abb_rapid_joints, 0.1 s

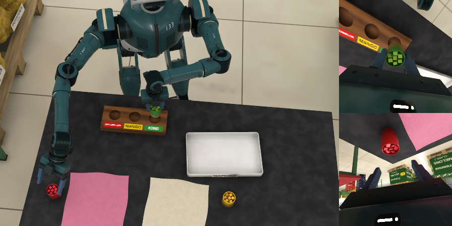R joints 102 37 -114 35 -97 57 -138, 709 -520 112, 51 -40 -76, 61 79 -1, 84. L joints 102 4 -84 81 -79 98 -102, 432 -55 126, -1 0 -100, 0 100 0, 49. Torso joints 268. Base. Camera 1429 -184 1812, -49 9 -87, 17 98 1
T_ROB_R: MoveAbsJ [102.3,36.6,-114.0,35.3,-96.7,56.6,-137.9], vmax, fine, tool0;
T_ROB_R: g_MoveTo 84.0;
T_ROB_L: MoveAbsJ [101.6,3.9,-84.3,80.9,-79.1,98.4,-101.6], vmax, fine, tool0;
T_ROB_L: g_MoveTo 48.8;
Set_torso [268.4];
Set_base [0.0,0.0,0.0];

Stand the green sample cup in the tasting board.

T_ROB_R: MoveAbsJ [101.6,37.1,-114.4,36.9,-97.5,55.6,-136.1], vmax, fine, tool0;
T_ROB_L: MoveAbsJ [99.6,3.8,-85.8,81.9,-81.1,96.2,-101.0], vmax, fine, tool0;
T_ROB_L: g_MoveTo 43.1;
Set_base [0.1,-0.1,0.0];
